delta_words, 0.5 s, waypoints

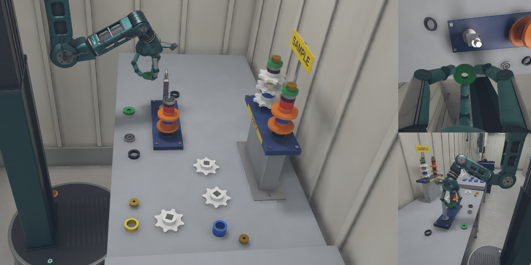R -122 818 1383, 1 100 0, -47 1 -88, 42, tips 0 -29 152, 25 15 152, -26 15 152. Base. Camera 995, 5 62 78, 100 -9 0

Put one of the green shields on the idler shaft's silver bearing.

R right 40 up 56 near 97 cw 14 close 15t500506498i494496497m506496498 B500500500
